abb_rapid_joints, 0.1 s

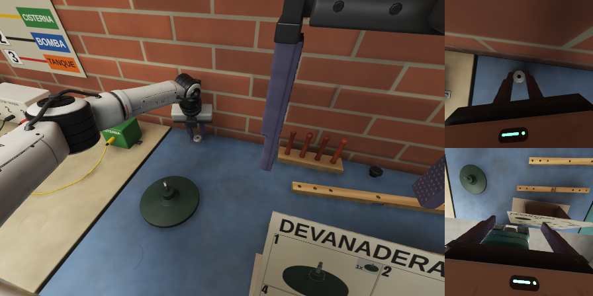R joints 135 22 -88 102 -45 98 -96, 301 -45 371, 0 0 -100, 0 -100 0, 128. L joints 80 27 -90 47 -107 65 -138, 699 303 19, 32 10 -94, 29 -96 -1, 32. Torso joints 379. Base. Head 18 43. Camera 149 25 514, 70 22 -68, 30 -95 0
T_ROB_R: MoveAbsJ [135.0,21.9,-88.0,102.1,-44.9,98.2,-95.6], vmax, fine, tool0;
T_ROB_R: g_MoveTo 128.0;
T_ROB_L: MoveAbsJ [79.7,26.6,-89.6,46.9,-107.3,65.5,-138.3], vmax, fine, tool0;
T_ROB_L: g_MoveTo 32.4;
Set_torso [378.9];
Set_base [0.0,0.0,0.0];
Set_head [17.7,42.7];

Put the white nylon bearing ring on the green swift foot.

T_ROB_L: MoveAbsJ [82.1,29.0,-89.5,51.9,-107.4,68.5,-135.8], vmax, fine, tool0;
T_ROB_L: g_MoveTo 22.4;
Set_base [0.1,0.0,0.0];
